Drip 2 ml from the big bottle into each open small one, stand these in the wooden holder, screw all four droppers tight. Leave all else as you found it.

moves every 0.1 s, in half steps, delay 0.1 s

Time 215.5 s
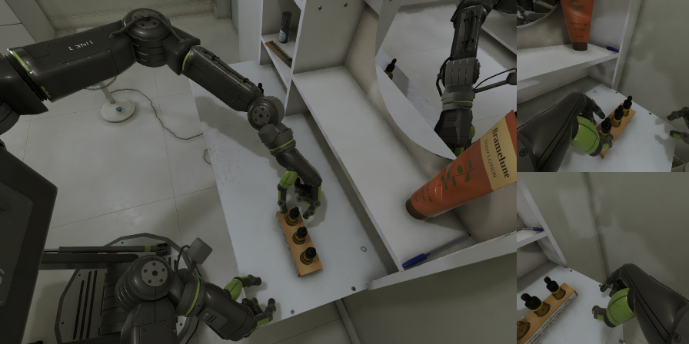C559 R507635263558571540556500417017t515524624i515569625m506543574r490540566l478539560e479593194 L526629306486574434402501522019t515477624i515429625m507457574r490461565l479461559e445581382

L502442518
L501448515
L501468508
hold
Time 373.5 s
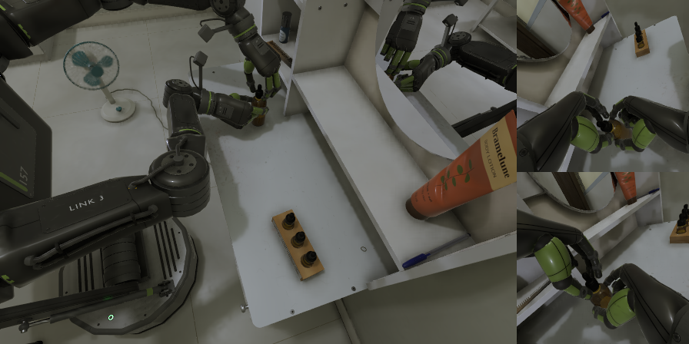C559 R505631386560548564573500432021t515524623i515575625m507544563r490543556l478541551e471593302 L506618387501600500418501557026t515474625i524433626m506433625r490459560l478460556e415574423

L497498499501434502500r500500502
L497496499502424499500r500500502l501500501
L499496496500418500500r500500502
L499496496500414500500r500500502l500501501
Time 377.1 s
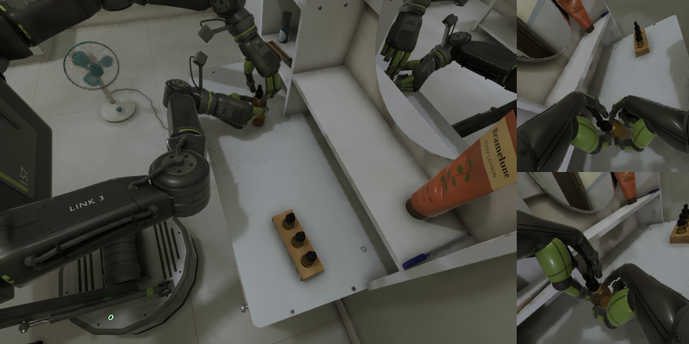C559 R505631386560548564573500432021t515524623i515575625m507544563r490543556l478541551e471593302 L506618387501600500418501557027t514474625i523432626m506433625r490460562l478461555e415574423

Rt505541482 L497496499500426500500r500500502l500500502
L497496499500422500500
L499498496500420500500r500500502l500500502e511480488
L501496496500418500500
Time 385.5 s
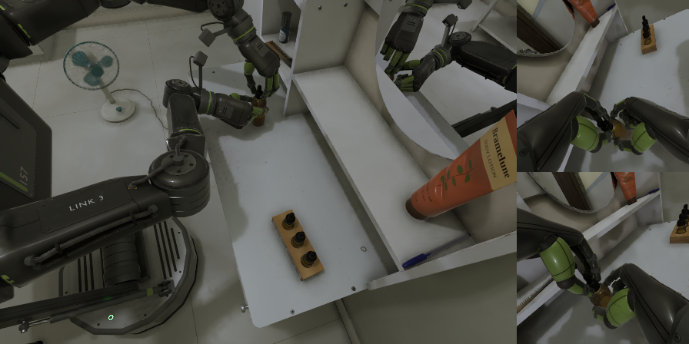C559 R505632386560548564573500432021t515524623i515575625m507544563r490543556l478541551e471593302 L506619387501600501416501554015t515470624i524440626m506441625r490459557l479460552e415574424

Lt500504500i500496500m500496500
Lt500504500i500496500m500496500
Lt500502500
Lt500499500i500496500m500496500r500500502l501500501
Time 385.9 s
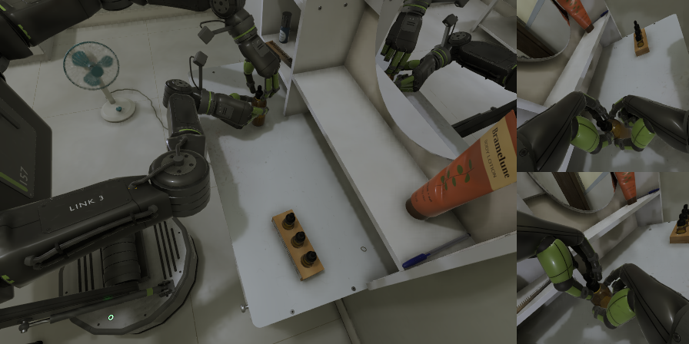C559 R505632386560548564573500432021t515524623i515575625m507544563r490543556l478541551e471593302 L506619387501600501418501557024t516475624i523435626m506437625r490460558l478459553e415574423

Lt500499500l501501504
L499498498500482500500m500497500r500499504e498484501
Re500498500 L499498498500450500500r500500504l500501504
L497496499500430500500t499500500i500501499r500500503l500500502e487466506
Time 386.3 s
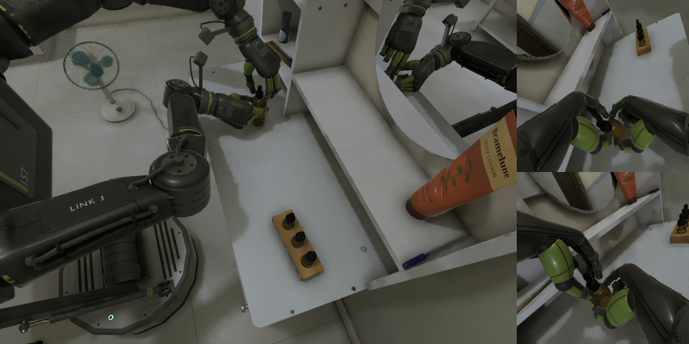C559 R505632386560548564573500432021t515524623i515575625m507544563r490543556l478541551e471594301 L506619387501600501415500552026t516474624i523432626m506433625r490459561l479460556e415573424

L499494498501422497500r500500502l500500502
L499500498500418500500r500500502e513484487
L499494498500416500500r500500502
L499498498500406500500
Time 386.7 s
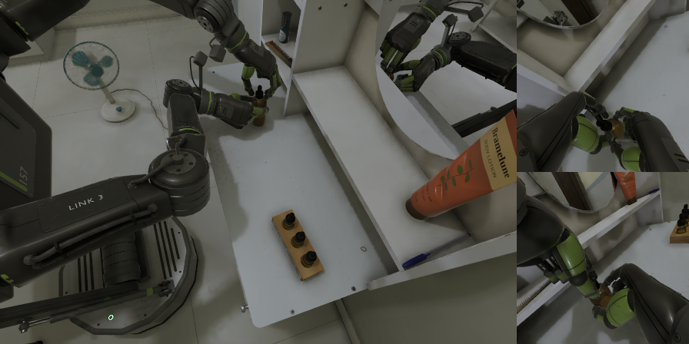C559 R505631386560548564573500432021t515524623i515575625m507544563r490543556l478541551e471593302 L506619387501600501400501499026t515474624i523433625m506432625r490460565l479461559e414566423

L499496496499392498500e555478443
L499496496499382498500
L499496496502384499500t500498500m501502500
L497498497503416501500t500495500i500503500m501505500
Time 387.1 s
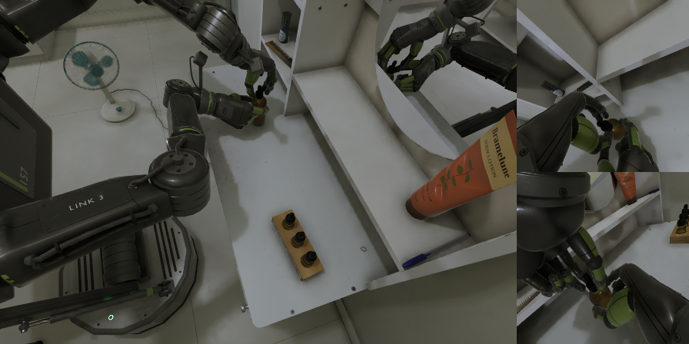C559 R505631386560548564573500432021t515524623i515575625m507544563r490543556l478541551e471593302 L506619388501600500439501421026t515474624i523433625m506432625r490460566l479461559e428563408

L496498495501464502500m500505500
Lt500498500i500503500m500505500
Lt500502500i500503501m500505500
L497498499t500502500i500503501m500505500
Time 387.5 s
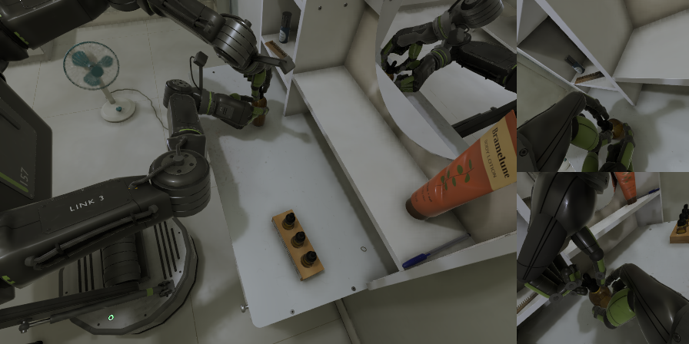C559 R505632386560548564573500432021t515524623i515575625m507544563r490543556l478541551e471593302 L506619387501600500462501408018t515471624i523436625m506438625r490460566l479461559e430564405

Li500505500m500500499
Li500506500m500499500
Lt500498500i500502500m500502500
Lt501493498i499503498m500504499r500500499l500500499
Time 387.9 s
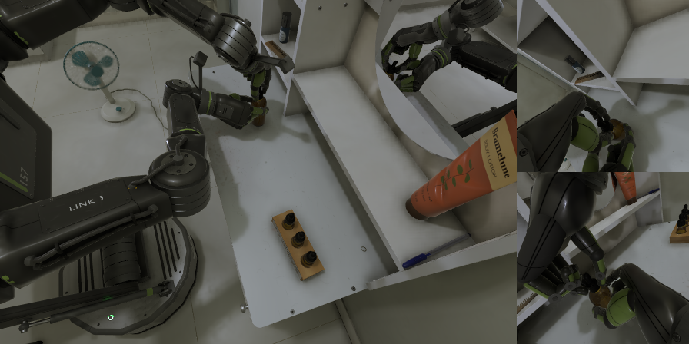C559 R505631386560548564573500432021t515524623i515575625m507544563r490543556l478541551e471593302 L505619387501600500461501408018t515473624i524440626m507439625r490460566l479461559e430564405

L499498496500502500500t501490498i499504498m500505498r500500497l501500497
L499500498500530500500t501492498i499505498e486492520
L499498498500572500500i499506498m499505498r500500497l501500497
L498498501500594500500t500493498r500500497
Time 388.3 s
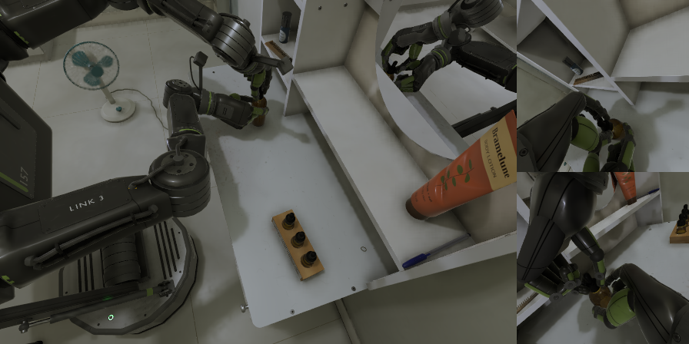C559 R505631386560548564573500432021t516524623i515575625m507544563r490543556l478541551e471593302 L506619387501600500453501412015t515471624i524439626m507441625r490460563l479461557e429563406

L497498499500600500500t500491498l500500498e447510562
L499498498500600500500t499490498i499507498r500500497l500500498
L501498496500598500500t499489497l500499498e459516541
L501498497500572500500i499508498m500504499r500499497l500499498
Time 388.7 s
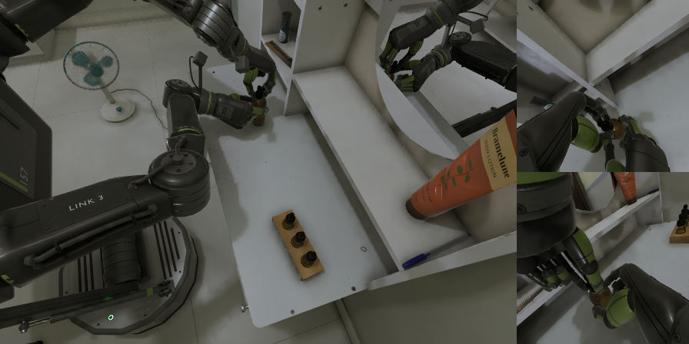C559 R505631386560548564573499432021t515524623i515575625m507544563r490543556l478541551e471593302 L506619388500600501406501466014t517470624i524439625m506443625r491460560l479460554e417564420

L499498498499532498500t496490497l500499498e487500511
Lt494490497i499509497
Lt493490497m501502499r499499499l500499499
L499498496
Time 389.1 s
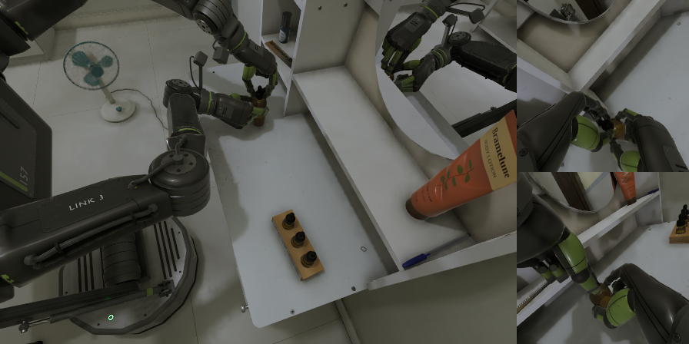C559 R505631386560548564573500432021t516524623i515575625m507544563r490543556l478541551e471593302 L506619388501600501400501497013t519469624i524439626m505444625r491459557l479459552e414565423

Lt493492498i499507498
Lt497497499i500503499m500501499
Lt500501500i500499500m499499500r501501500l500501500
Lt500503500i500497500m499497500
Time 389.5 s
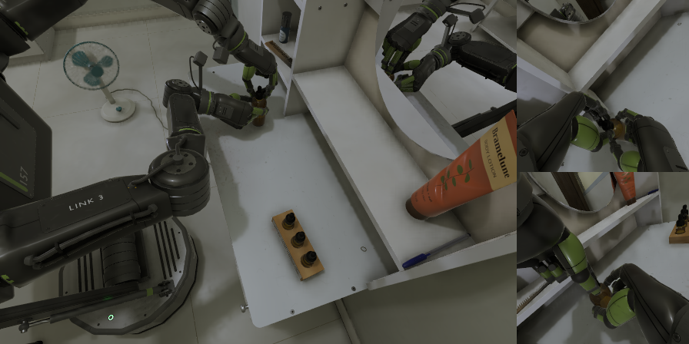C559 R505631386560548564573499432021t516524623i515575625m507544563r490543556l478541551e471593302 L506619388501600501400501497014t519471624i524438626m506444625r490458557l478458551e414565423

Lt500504500i499495500m500495500
Lt498505500i499494500m501489501r500500503l500500502
Lt497501500i500496500m501489501r499501504l501501505
Lt497499500i500499499m501494500r499500507l500500504
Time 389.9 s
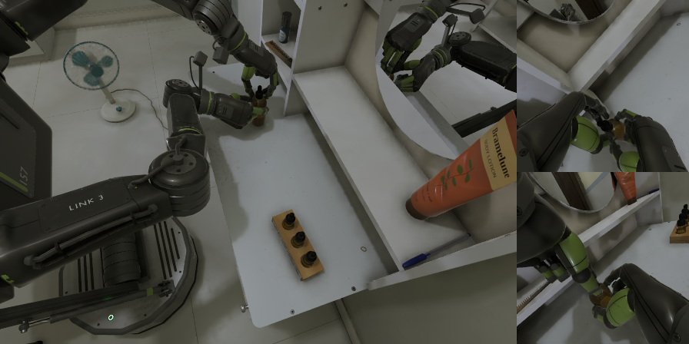C559 R505632386560548564573500432021t516524623i515575625m507544563r490543556l478541551e471593302 L506619387501600501400501497024t519475624i523433626m506437625r491459557l478459552e414565423

L499498498500496500500m500499500l500500502
L499500498501462502500t499499500m500501500l500500502e517512488
L499500496501422502500t499500500r500500502
L499498496500402500500r500500502
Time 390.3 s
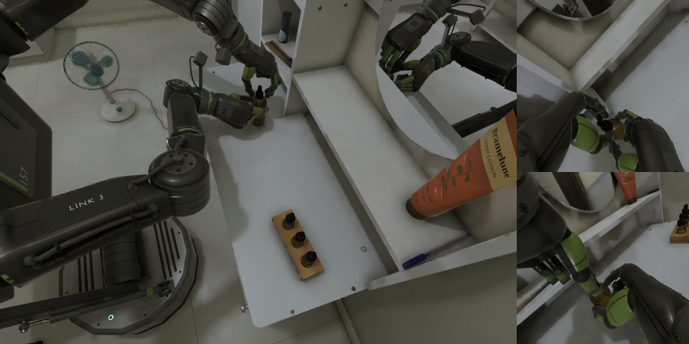C559 R505632386560548564573499432021t516524623i515575625m507544563r490543556l478541551e471593302 L506620387500600500403500478026t516474624i523432625m506432625r490459564l478460557e417566420

L499496496501398497500l500500502
L499496498501398497500e559492431
L499496498502402499500t500496500i500503500m500505500l501501502e556488424
L497496499502436499500t500495500
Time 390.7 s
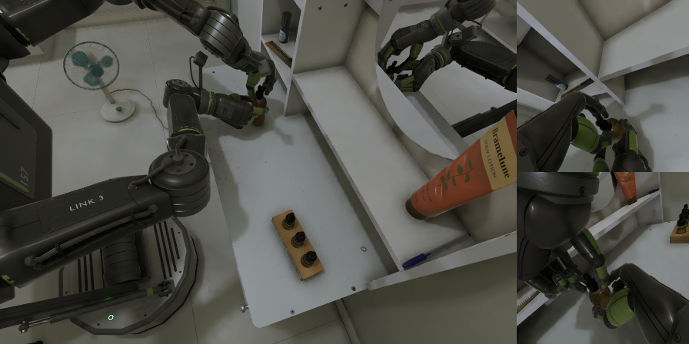C559 R505632386560548564573500432021t516524623i515575625m507544563r490543556l478541551e471593302 L506619387501600499444500417026t515474624i523432625m506432625r490460566l478460559e429564407

L497496497i500503501m500505500
Lt500496500i500503501m500505500
Lt499501500i500505500m500505500
L499498498i500506500m500501500
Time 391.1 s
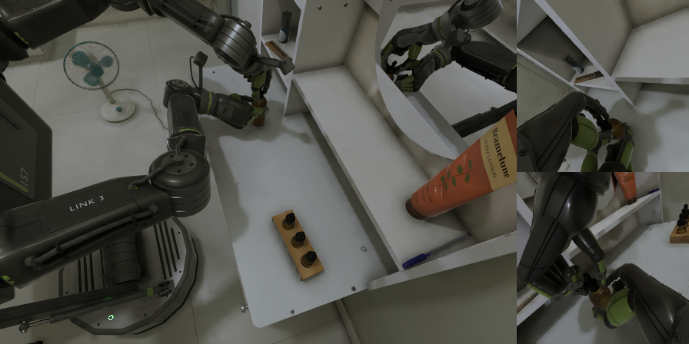C559 R505632386560548564573500432021t515524623i515575625m507544563r490543556l478541551e471593302 L506619387501600500461500408017t516470625i523436626m506438626r490460566l479461560e430564405

Li500506499
Lt501487497m500506498r500500499l500500499
Lt502477493i498508497m499511496r500500497l500500497
Ll501500497
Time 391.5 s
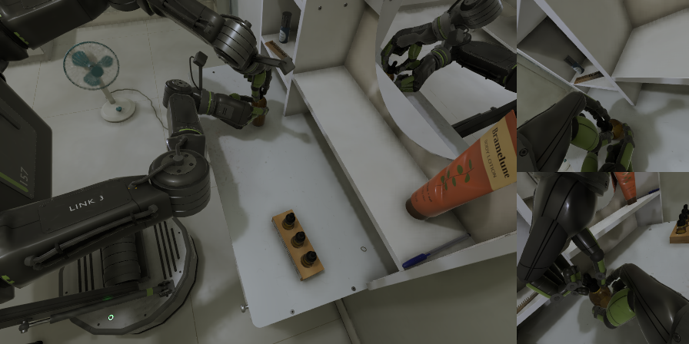C559 R505632386560548564573500432021t515524623i515575625m507544563r490543556l478541551e471593302 L506619387501600500461501408014t515470624i524440626m506440626r490460566l479461559e430564404

Lt502478492i498510496m499511495r500500497
L499498498500512500500m500510495r500500497l501499497
L499498498500526500500i498511496
L497498499500532500500r500500497l500500498
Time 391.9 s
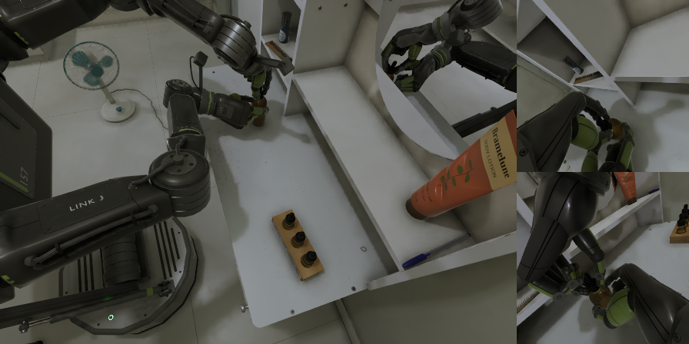C559 R505632386560548564573500432021t516524623i515575625m507544563r490543556l478541551e471593302 L506619387501600500455500411013t516468624i524439626m505441625r490460562l479460555e429564407

L499498498500534500500r500499497l500500498e482494523
L499498498500534500500t500478491i498512495m500510495l500500498
Rt503540483i508449475 L499498498500534500500t499475490i498514495m500511495r500499497l500499498
L499498498500534500500t498472489i498516494m500512494
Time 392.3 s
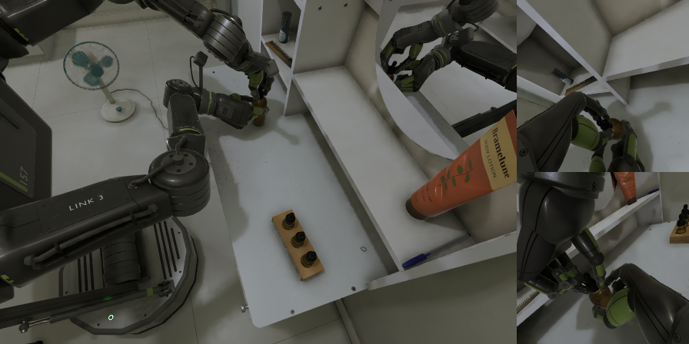C559 R505632386560548564573500432021t516524623i515575625m507544563r490543556l478541551e471593302 L506619387501600500434501425013t519468624i523438626m506442625r490459558l479460553e425563412

L501500497500534500500t497471488i498517494m500513494r500499498l500499499
L501500497500534500500t495471487i498517493m500512494l500499499
L499500496500534500500r499499499
L499500496500522500500
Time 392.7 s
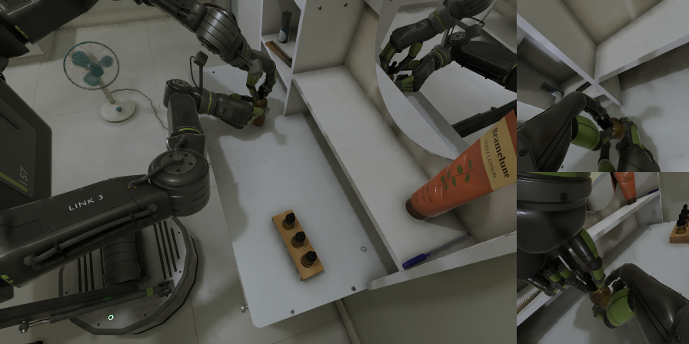C559 R505631386560548564573500432020t516525623i515576624m507544563r490543556l478541551e471593302 L506619387500600501417501444011t521467624i524438625m506443624r490458556l478459551e421564417

Lt492472488m500510495r500499500
hold
hold
L501500496498518501500t490472487
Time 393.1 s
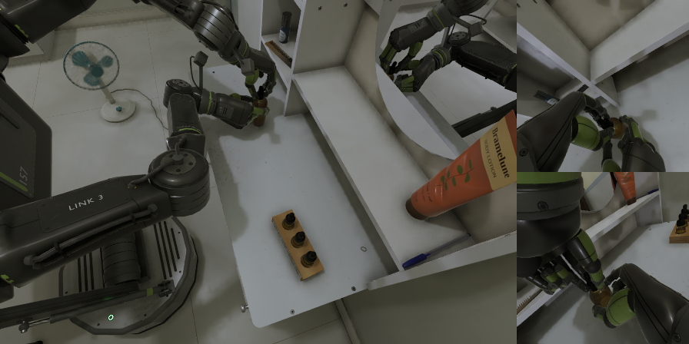C559 R506631386560548564573500432020t516525623i515577624m507544563r490543556l478541551e471593302 L506619387501600501414501449011t522467624i524438625m506444624r490457556l478458551e420564417

L501500496498532501500e484504516
L499500496500524500500
L499500496500510500500t489472488m499509496
hold
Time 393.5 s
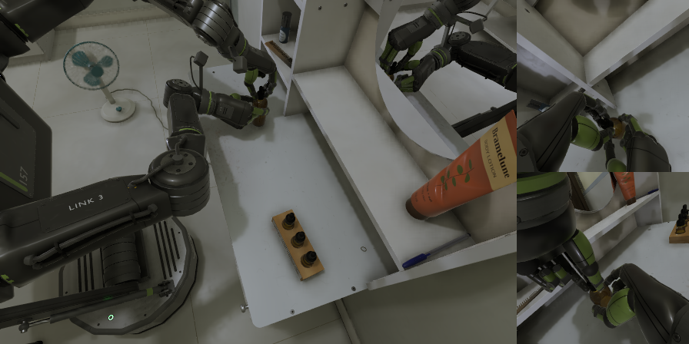C559 R505632386560548564573500431020t516525623i515577624m507544563r490543556l478541551e471593302 L506619388501600501407501463011t522467624i524438625m506444624r490457556l478458551e418564419

Lt488472488
hold
Lt494484495i499510497m500505498
Lt500498500i500501500m500501500
